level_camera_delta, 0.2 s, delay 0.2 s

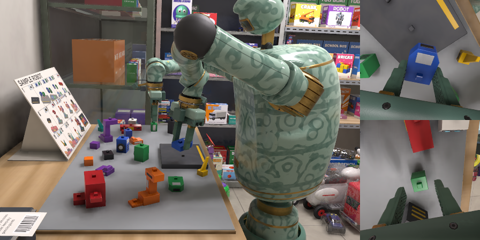R -98 343 1353, 0 100 0, -19 0 98, 47. L 18 324 959, -14 99 -1, 68 9 -73, 41. Base. Camera 416, 1 25 97, 100 -5 0

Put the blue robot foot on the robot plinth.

R500500500 L509521544488559506490 B500500500
